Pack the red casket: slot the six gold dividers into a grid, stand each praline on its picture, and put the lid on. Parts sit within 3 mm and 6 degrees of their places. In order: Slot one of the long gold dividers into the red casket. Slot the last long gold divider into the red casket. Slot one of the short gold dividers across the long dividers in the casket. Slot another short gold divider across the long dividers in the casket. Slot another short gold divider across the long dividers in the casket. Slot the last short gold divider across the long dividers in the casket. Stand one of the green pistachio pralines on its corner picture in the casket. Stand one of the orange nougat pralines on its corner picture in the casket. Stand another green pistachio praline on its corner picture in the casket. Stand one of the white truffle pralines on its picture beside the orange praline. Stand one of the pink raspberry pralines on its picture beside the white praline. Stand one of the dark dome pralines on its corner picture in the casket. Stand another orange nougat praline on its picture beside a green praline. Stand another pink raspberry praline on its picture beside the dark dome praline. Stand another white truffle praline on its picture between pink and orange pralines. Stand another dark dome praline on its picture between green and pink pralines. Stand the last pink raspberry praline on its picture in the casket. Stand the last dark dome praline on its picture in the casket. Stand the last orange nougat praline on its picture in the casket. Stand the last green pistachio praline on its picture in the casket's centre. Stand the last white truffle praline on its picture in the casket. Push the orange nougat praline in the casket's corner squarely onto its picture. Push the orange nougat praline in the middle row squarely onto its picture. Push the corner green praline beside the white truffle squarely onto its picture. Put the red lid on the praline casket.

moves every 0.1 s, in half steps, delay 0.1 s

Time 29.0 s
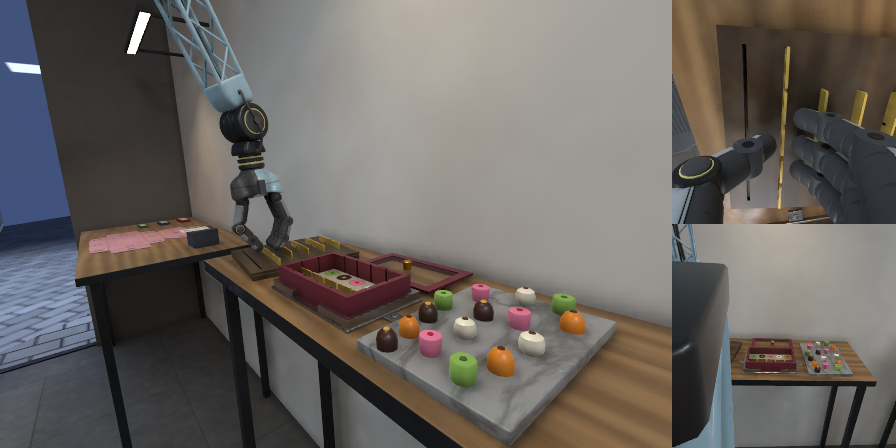C510 R455544444507600504588492547015t500480675i530518678m500518678r470518678e408375399

R502510497
Rt500504500i500495500m500495500r500495500
Rt500504500i500495500m500495500r500495500
R500502500t500504500i500495500m500495500r500495500
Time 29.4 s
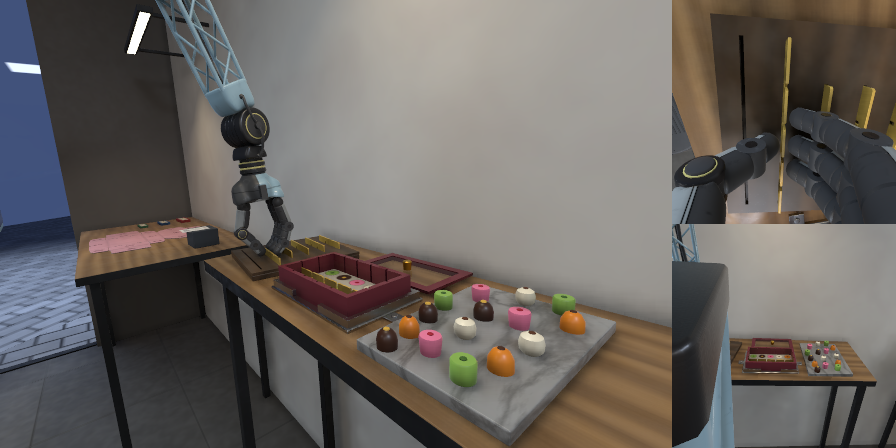C510 R455546444507600504588492547007t500483675i530513678m500513678r470513678e409376400

Rt500504500i500495500m500495500r500495500
Rt500501501i500496500m500496500r500496500
Rt500502499i500499499m500499499r500499499
Rt500506497i500498498m500498498r500498498
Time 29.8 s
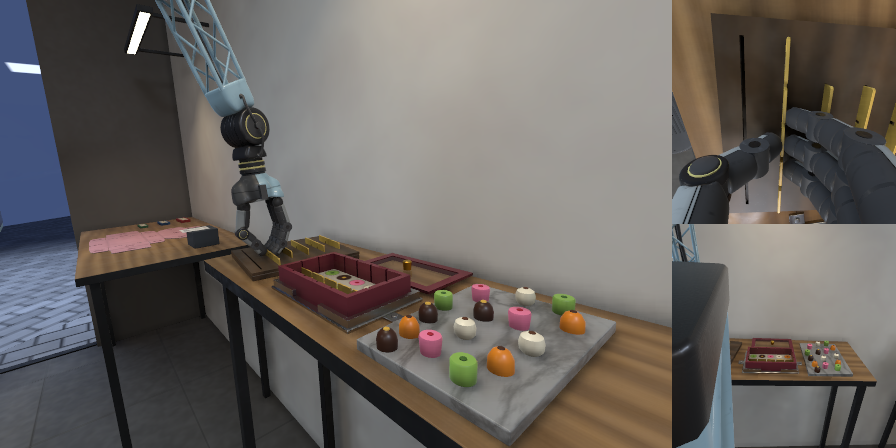C510 R455546443507600504588492547000t500486676i530509679m500509679r470509679e409376400

R500494500t500509496i500496498m500496498r500497498
R500476500i500496498r500496498
R507454490i500495498
R521436476r500495498
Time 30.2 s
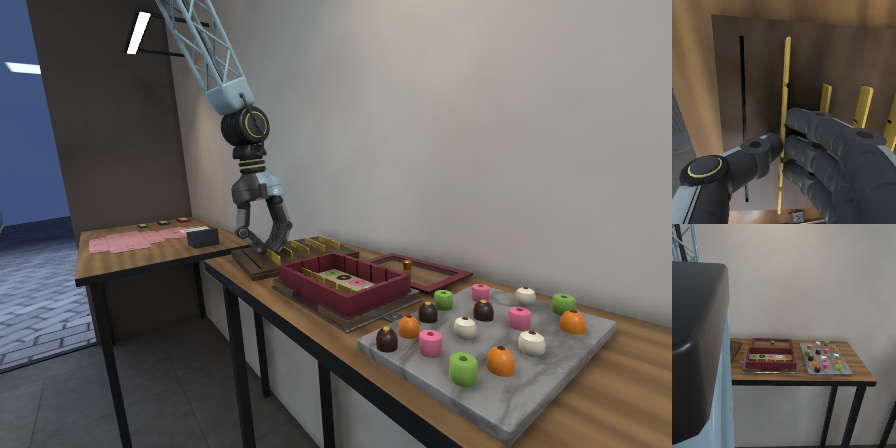C510 R455545444507600504588492547000t500487675i530509678m500509678r470509678e409375399

R542442454500498500500
R563468433500496500500
R575494417500494500500e547500438
R582502411500492500500e554506435
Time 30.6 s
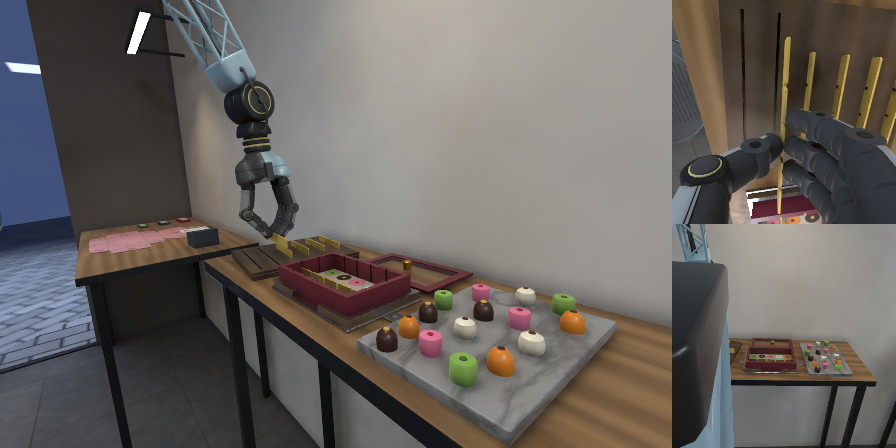C510 R463534435508600504587491548000t500487675i530509678m500509678r470509678e408370389

R581500409500490500500e550508437
R579500412500490500500
R578500413500490500500
R582500411500490500500
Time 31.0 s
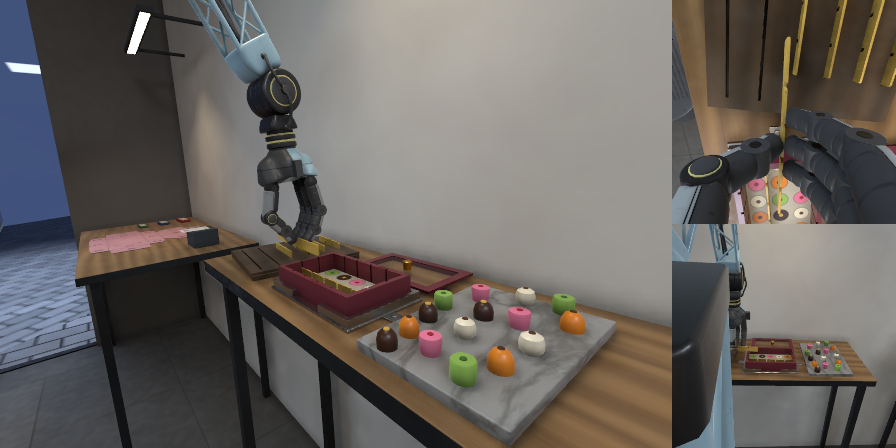C510 R479534417507600505584491554000t500487675i530509678m500509678r470509678e418371376

R579500415500492500500
R572500421500492500500
R562502431
R552502444498496499500
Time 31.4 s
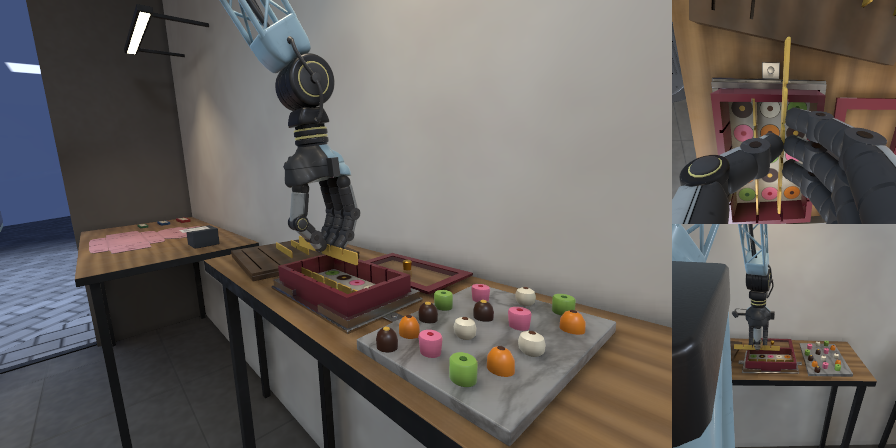C510 R495534400507600505580492559000t500487675i530509678m500509678r470509678e426374364

R536506459
R522510477
R511510488
hold
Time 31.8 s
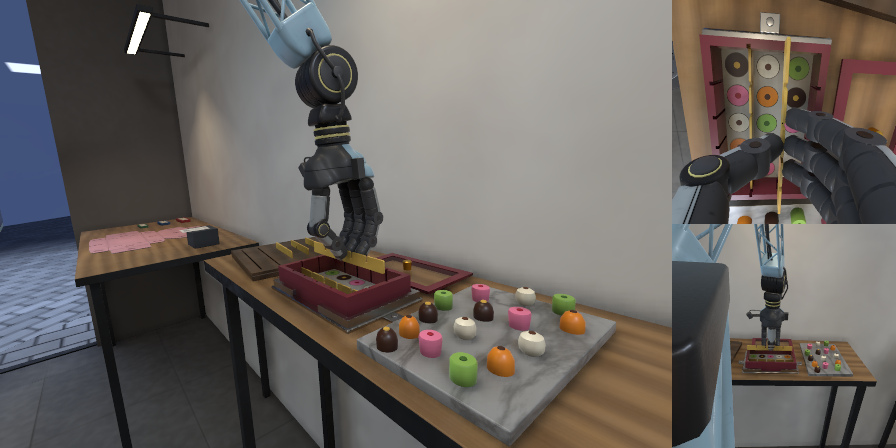C510 R503536391507600505579492560000t500487675i530509678m500509678r470509678e431377359

hold
hold
hold
R500502500
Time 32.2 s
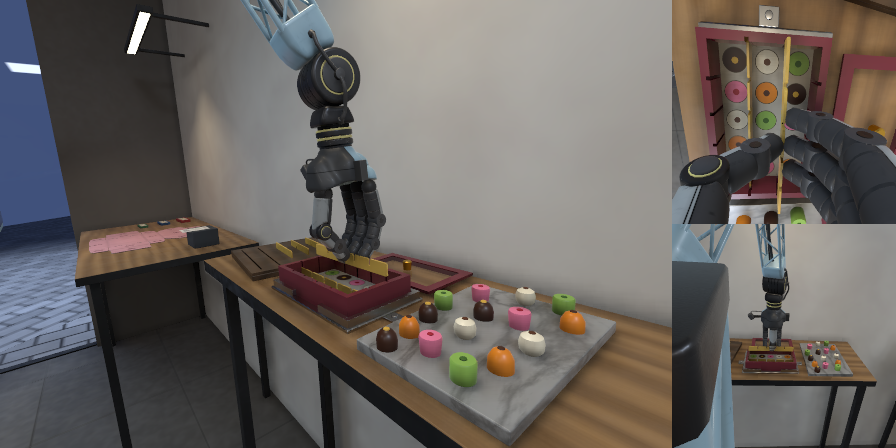C510 R504536390507600505579492560000t500487675i530509678m500509678r470509678e431377359

R498504499503500500500
R498506499
R498506499
R499506502
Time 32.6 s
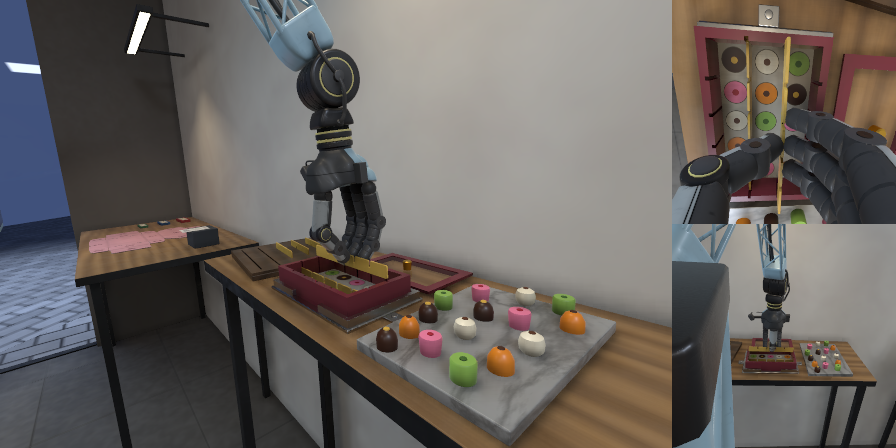C510 R504537390507600506579491560000t500487675i530509678m500509678r470509678e432377358

R499508502
R500510500
R500512500
hold
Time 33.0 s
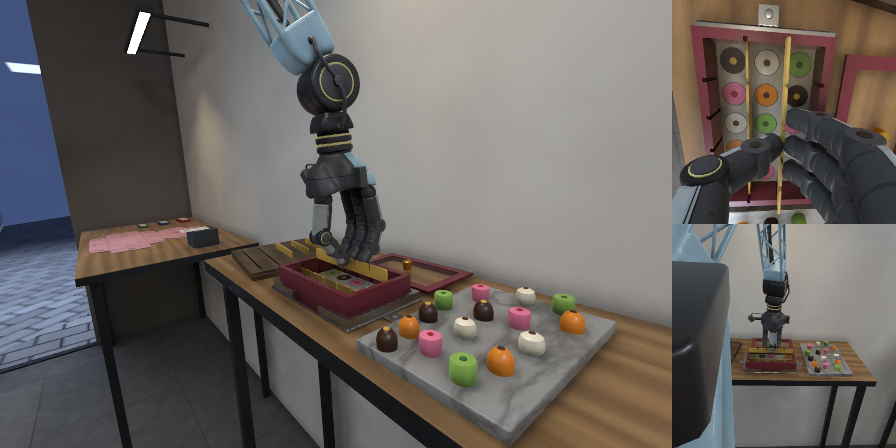C510 R503539390507600506579491560000t500487675i530509678m500509678r470509678e433378358

hold
hold
R500504500
R500510500
R500516500
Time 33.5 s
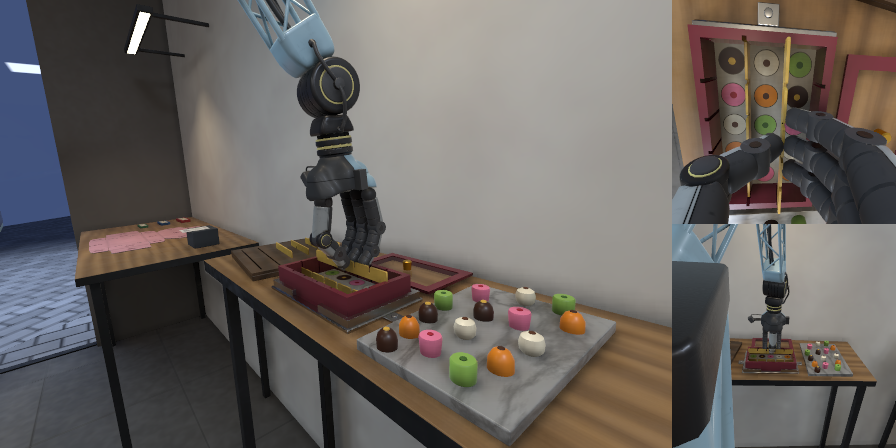C510 R503540390507600506579491560000t500487675i530509678m500509678r470509678e433379359

R500520500
R500518500
R500514500
R500510500m500495498r500496499
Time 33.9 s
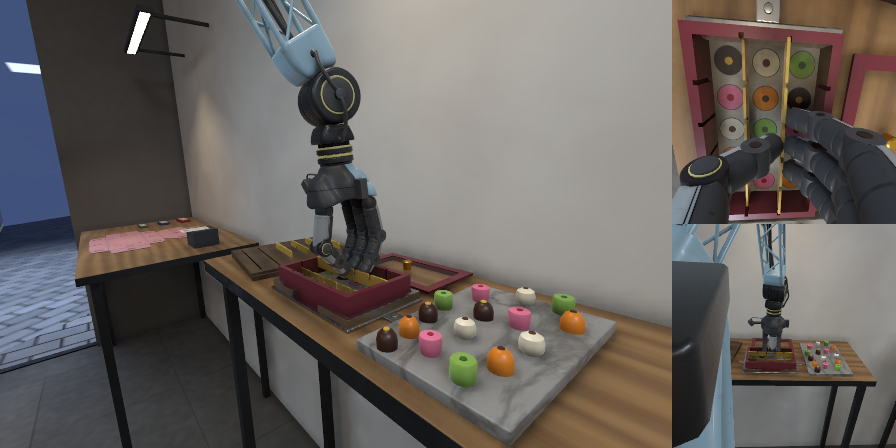C510 R503544390507600506579491560000t500487675i530509678m500509678r470509678e436381359

R498508499t500506497i500497499m500496498r500497499
Rt500502500i500499500m500499500r500499500
Rt500499500i500501500m500501500r500500499
Rr500501500
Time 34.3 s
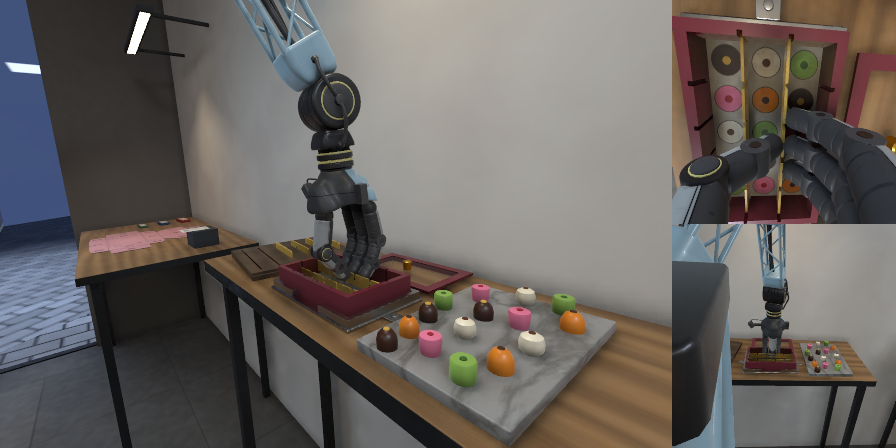C510 R503545390507600506579491560000t500487675i530509678m500509678r470509678e436382360

R498500499t500499500i500501500m500501500r500501500
Ri500501500m500501500r500501500
Rt500498500i500502500m500502500r500502500
Rm500502500
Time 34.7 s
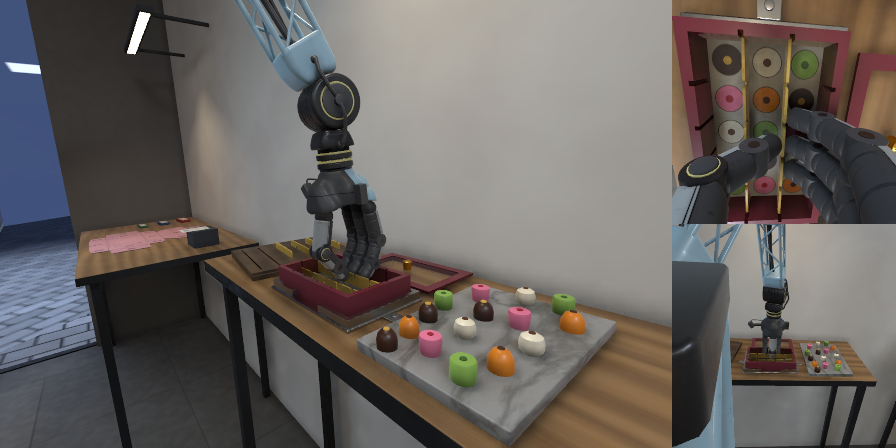C510 R503545390507600506579491560002t500486676i530511678m500511678r470511678e436382360

hold
Ri500502500m500503500r500502500
R500490500i500502500r500502500
R500474500r500502500
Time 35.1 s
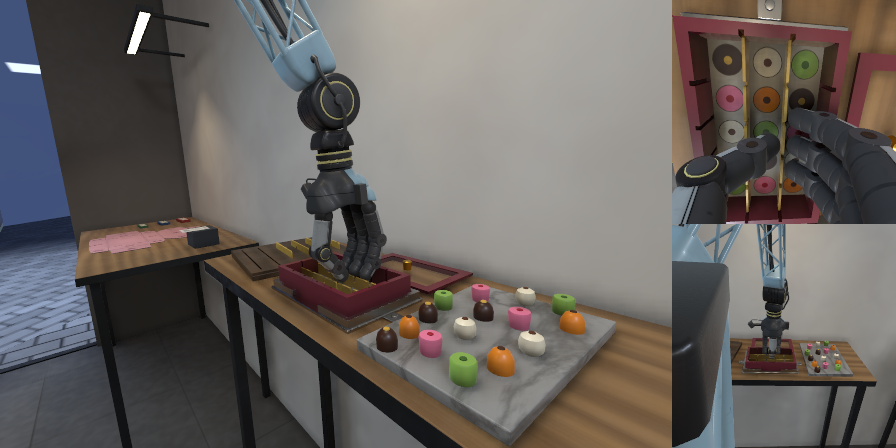C510 R503545390507600506579491560006t500484676i530513678m500514678r470513678e436382360

R497460518t500497500i500504500m500503500r500504500
R491456548500502500500t500496500i500504500m500504500r500504500
R487466583m500503500
R485482606500504500500r500502500
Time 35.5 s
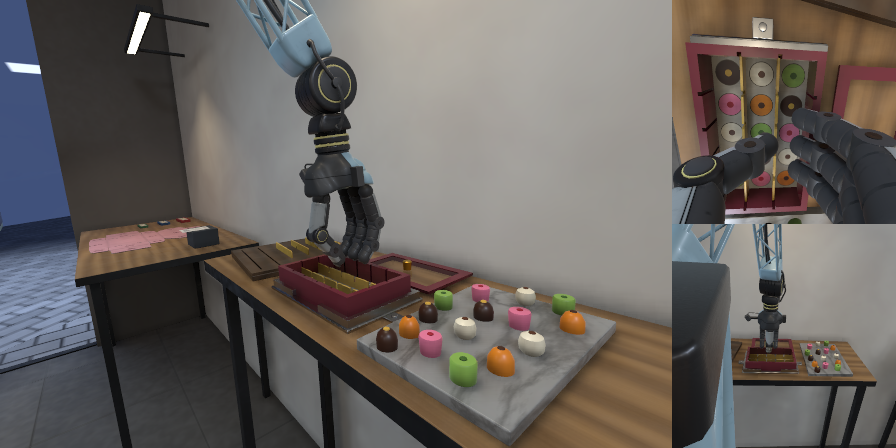C510 R502537396507600506580491560012t500481676i530517678m500517678r470517678e432378361

R483496615500506500500
R482500617500508500500
R482500617500508500500
R482500617500510500500
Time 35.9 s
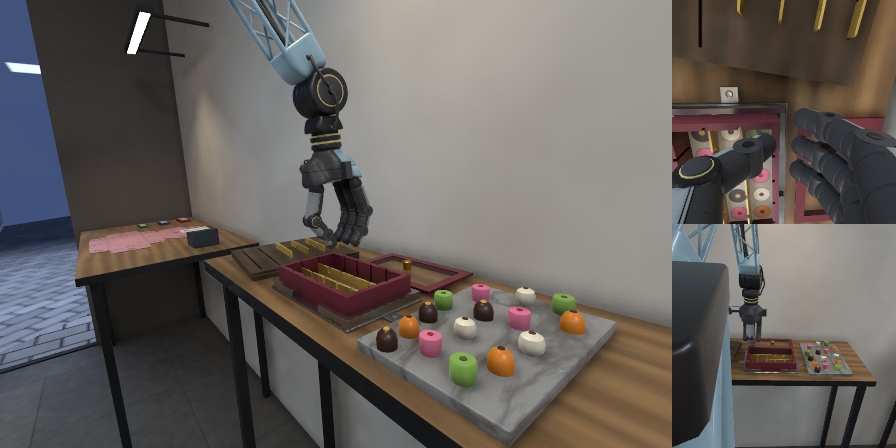C510 R499536419507600505582491556015t500480676i530518678m500518678r470518678e429379374

R482500617500510500500
R482500617500508500500
R483500612500508500500
R486500605500508500500
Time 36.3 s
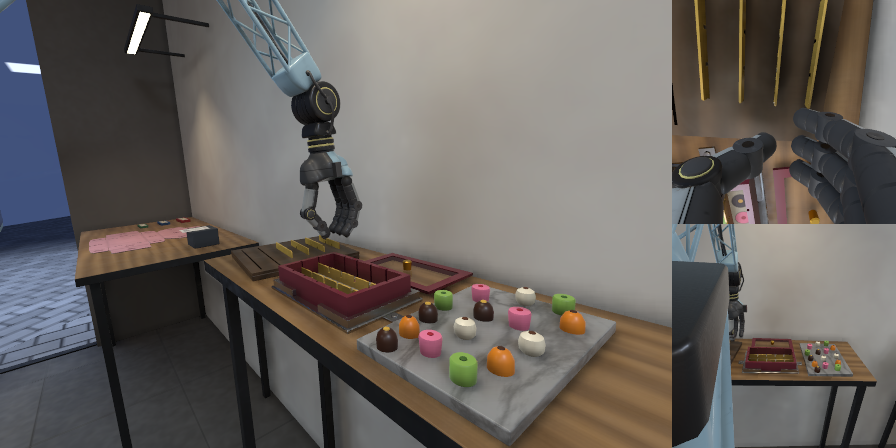C510 R495536443507600504586492551015t500480676i530518678m500518678r470518678e427383389

R485504589500506500500
R489506574501504498500
R491512551
R497514530
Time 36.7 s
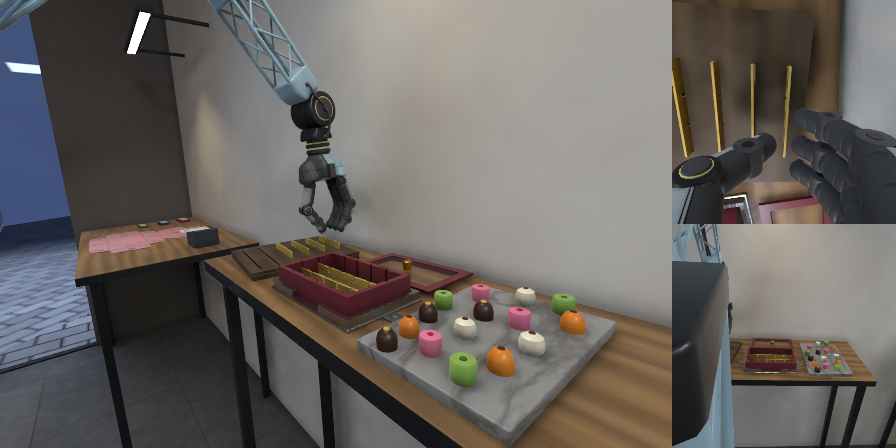C510 R493537460508600504588492547015t500480676i530518678m500518678r470518678e425388401

R498514513
hold
hold
hold
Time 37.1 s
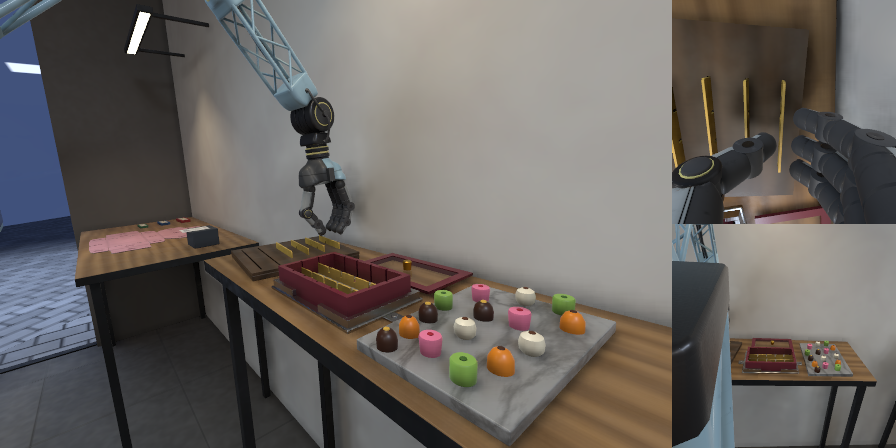C510 R492539463508600504588491547015t500480676i530518678m500518678r470518678e425390404

hold
R500506500
R500512500
R500520500
R501522498500502500500
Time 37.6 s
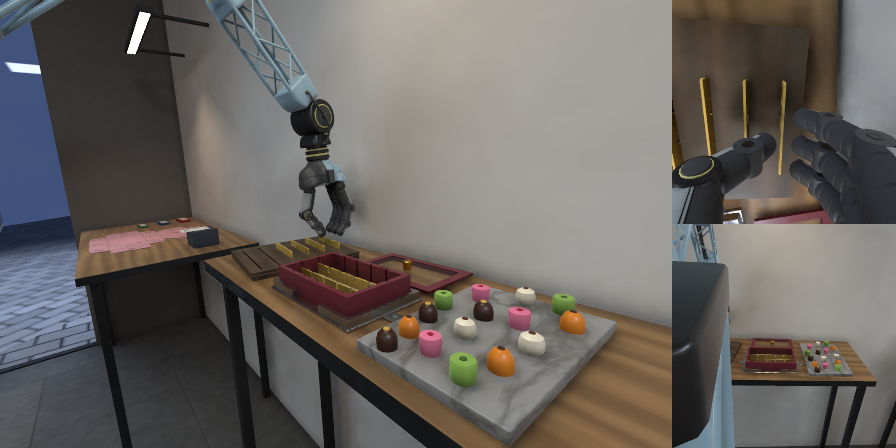C510 R492541463508600504588491547015t500480676i530518678m500518678r470518678e426390404

R500524500
R500522500t500501500i500498500m500498500r500499500
R500516500t500504500i500495500m500495500r500495500
R500508500i500495500m500495500
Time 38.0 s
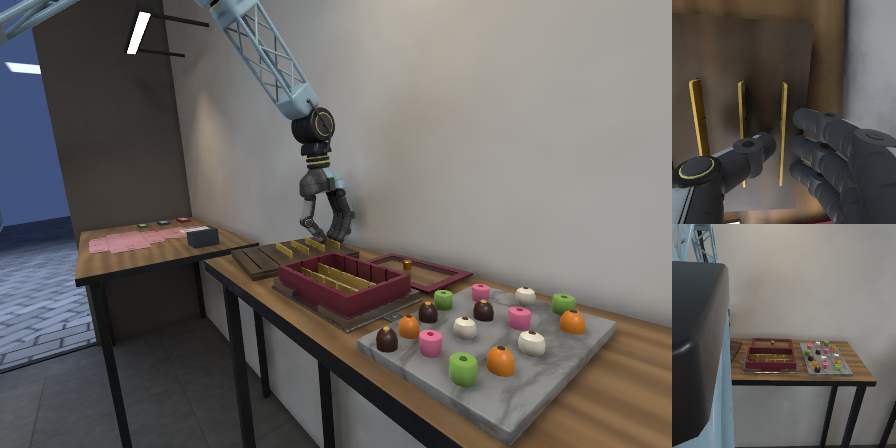C510 R492546463508600504588491546014t500480676i530517678m500517678r470517678e427393406

R500502500t500504500i500495500m500495500r500495500
R500502500t500504500i500495500m500494500r500495500
Rt500504500i500495500m500494500r500495500
Rt500504500i500495500m500495500r500495500
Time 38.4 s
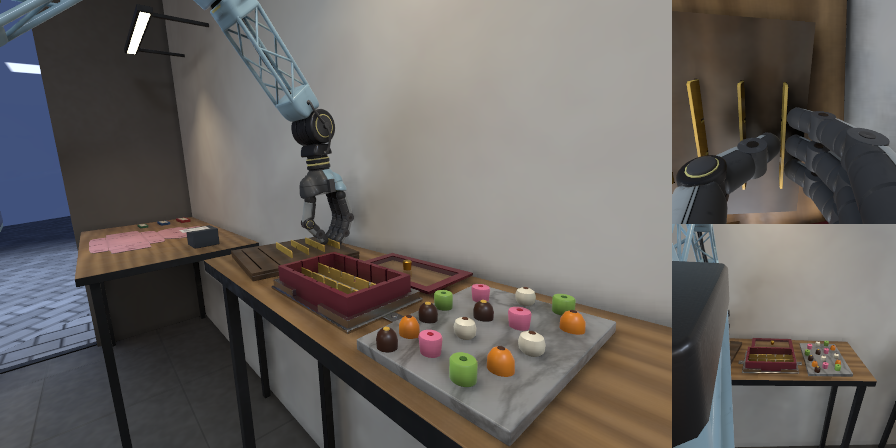C510 R492546463508600504588491546002t500485675i530511678m500511678r470511678e427393406

Rt500499500i500499500m500499500r500499500
Rt500503499i500499499m500498499r500499499
Rt500507497i500497498m500496498r500498498
R500494500t500509496i500496498m500495497r500496498
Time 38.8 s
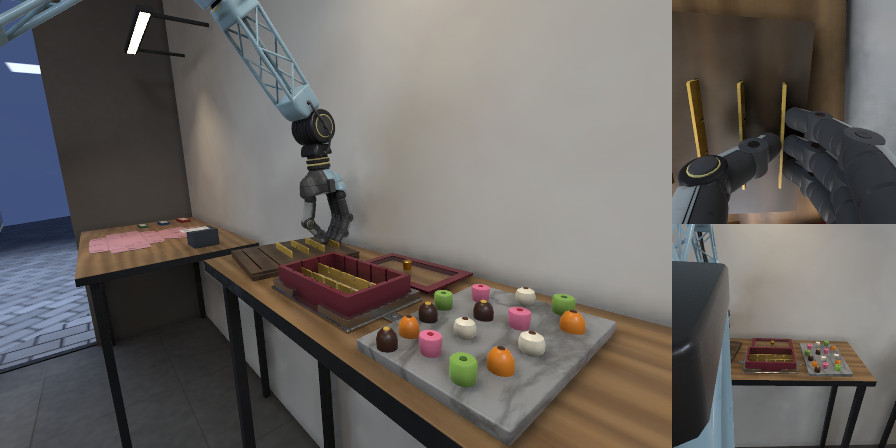C510 R492546463508600504588491546000t500485676i530509678m500509679r470509678e427393406

R500480500
R499456492t500508497i500495498m500495498
R498436479500504500500e482460464
R499440452500518500500r500496499e477454460
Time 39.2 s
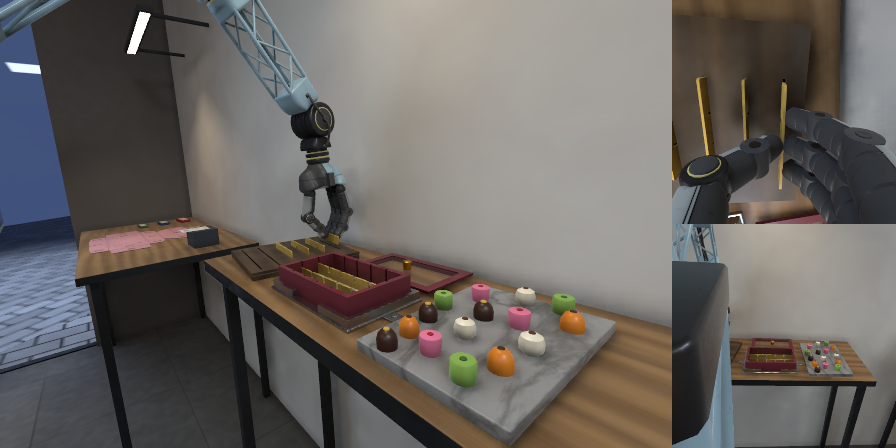C510 R492541462508600504588491546000t500487675i530508678m500509678r470509677e426391405

R499466419499538502500
R497492398499558502500
R498500390500574500500
R498500390500584500500
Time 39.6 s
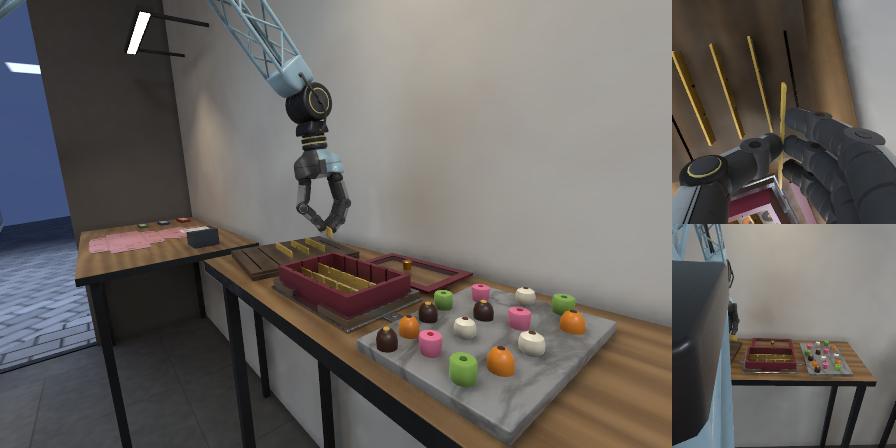C510 R492535446508600502598491518000t500487675i530508678m500509678r470509678e421383398

R496498392500588500500
R498500393499588502500
R499500392497588500500
R498500396497582500500
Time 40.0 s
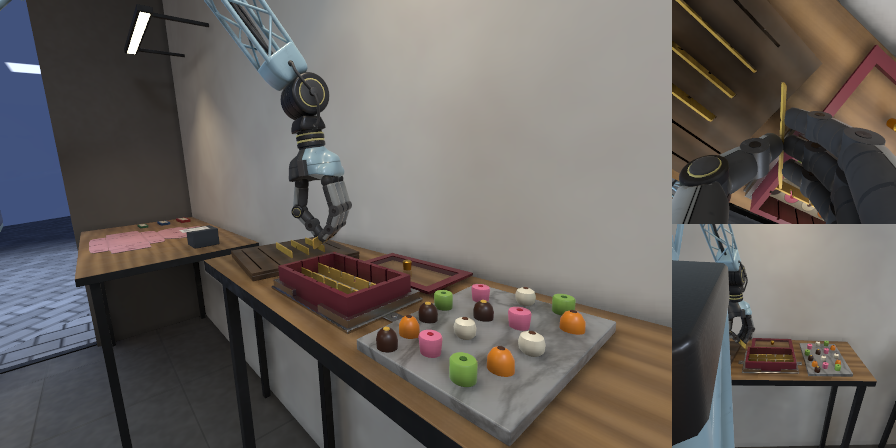C510 R491534423508600497590492458000t500487675i530508678m500509678r470509678e416378396

R498500406498572499500
R497500420498554499500
R498502436499530502500
R499506454499512502500
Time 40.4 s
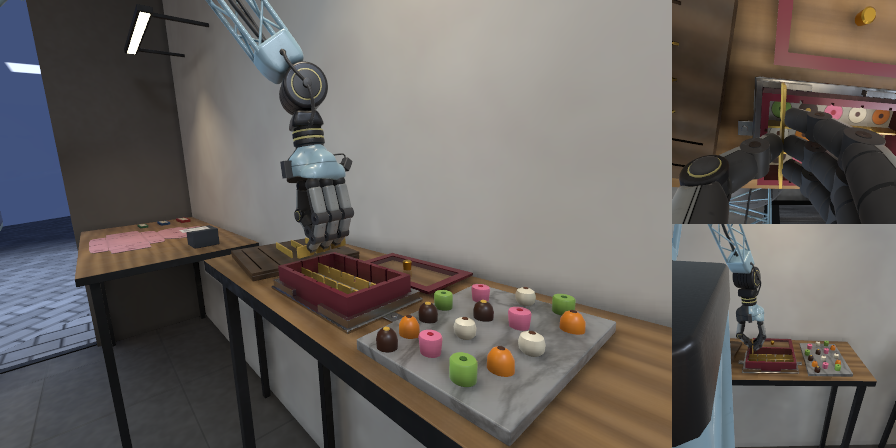C510 R491534405506600494562491422000t500487675i530508678m500509678r470509678e414376395

R501508468
R500508483
R499504494498500499500
hold
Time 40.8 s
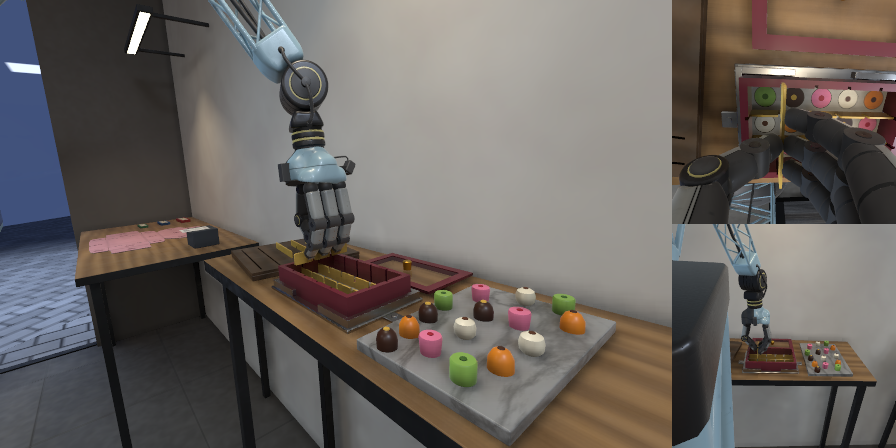C510 R491536399505600493560491420000t500487675i530508678m500509678r470509678e415376393

hold
hold
R497504498
R494506498498500499500
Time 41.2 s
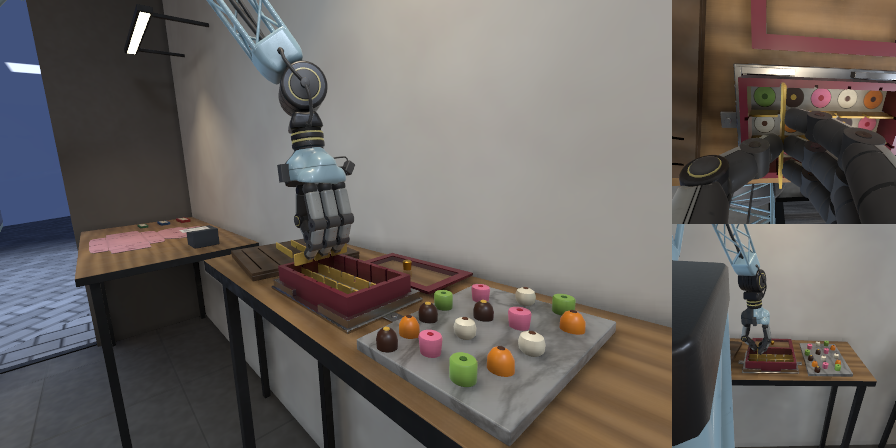C510 R491536399506600493559491420000t500487675i530508678m500509678r470509678e415376393

R494508498
R498506499
R498506499
R500508500
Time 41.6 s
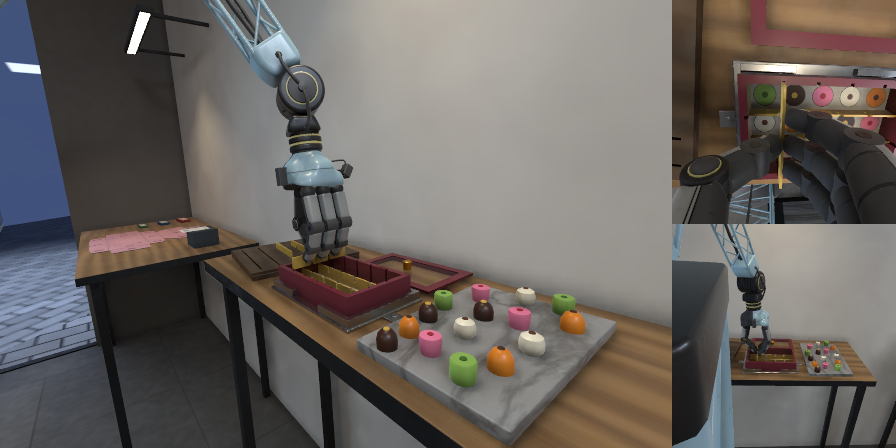C510 R490537399506599492559490420000t500487675i530508678m500509678r470509678e415377394

R500510500
R500510500
R500506500i500497499
hold
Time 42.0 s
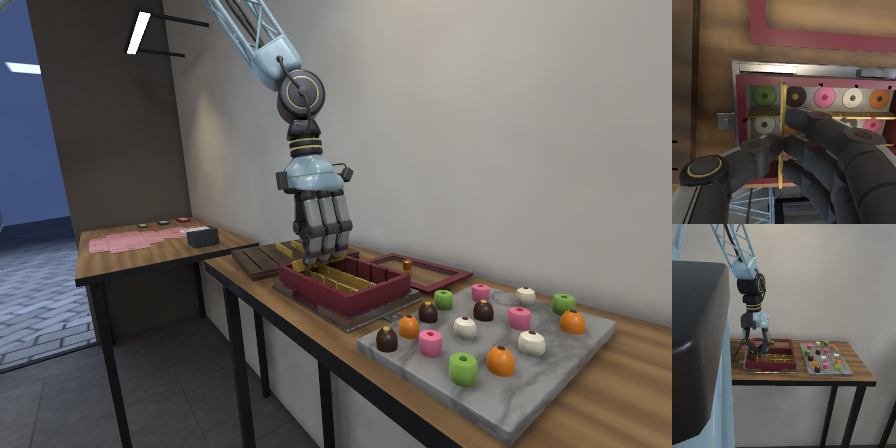C510 R490539399506599492559490420000t500487675i530508678m500509678r470509678e416378395

hold
hold
R501506498
R500510500
R500516500
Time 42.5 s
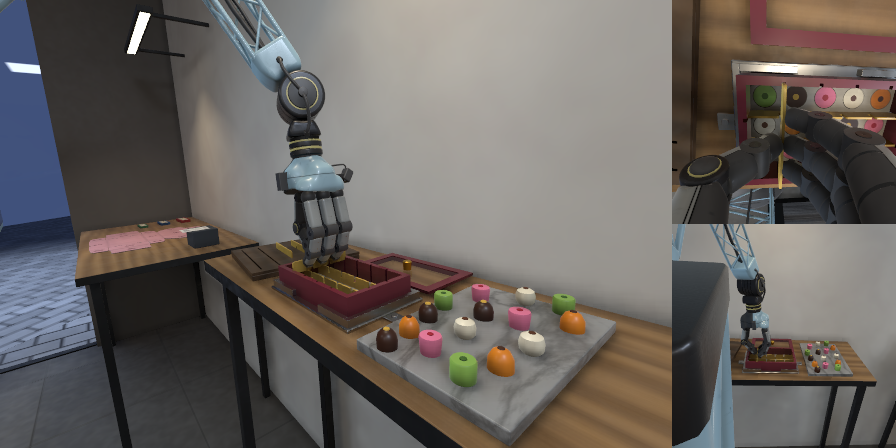C510 R490540399506599492559490420000t500487675i530509678m500509678r470509678e416378395

R500520500
R498520499
R500518500
R500512500
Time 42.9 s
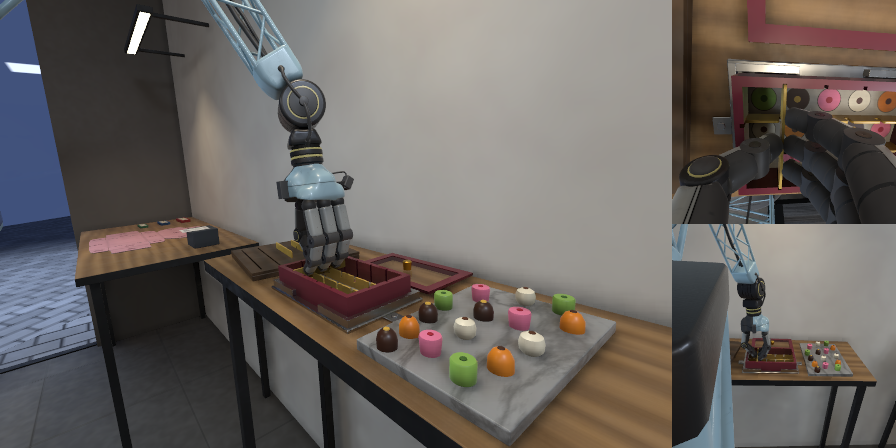C510 R490544399506599492559490420000t500487675i530509678m500509678r470509678e419380396

R500508500t500506498i500497499m500496499r500497499
R500508500t500502499i500499500m500499500r500499500
Rt500499500i500501500m500501500r500501500
R500506497
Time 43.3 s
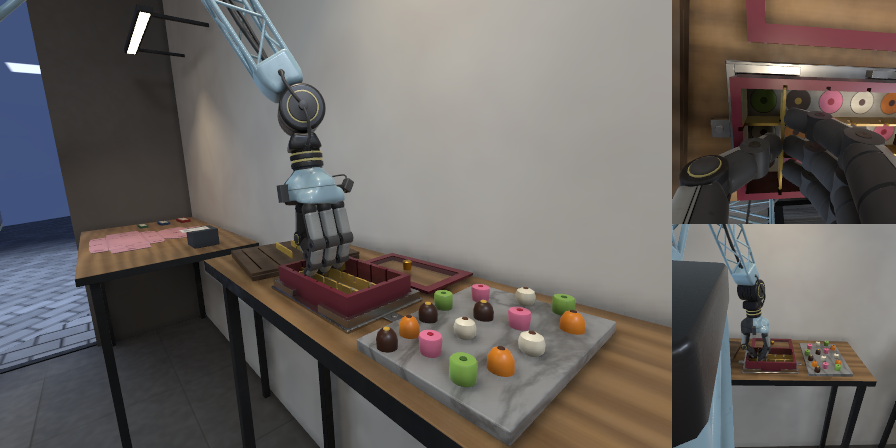C510 R490545399507599492559490420000t500486675i530508678m500509678r470509678e420381396

Rt500499500i500502500m500501500r500501500
Rm500502500r500502500
Rt500498500i500504501m500503500r500503500
Ri500505501
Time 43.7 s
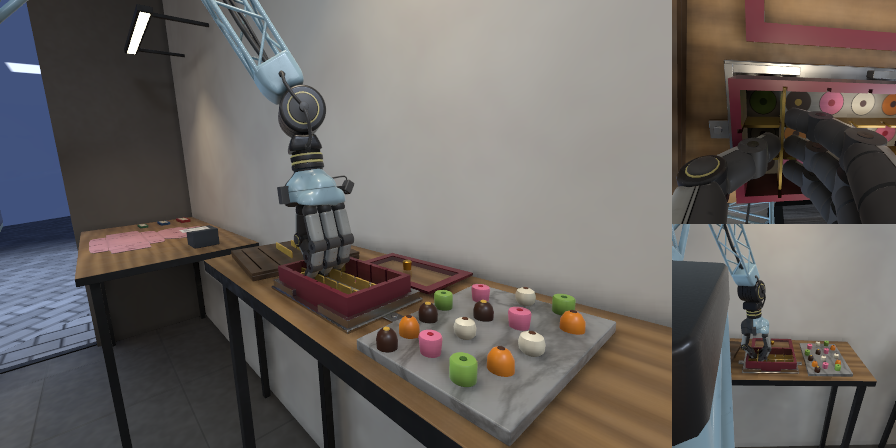C510 R490545399507599492559490420003t500484676i530509677m500510678r470511678e420381396

Rt500498499i500505501
Rt500498500i500506502
R498494499t500497500i500506502
R498482499
R497464510t500494500i500510501m500505500r500505500
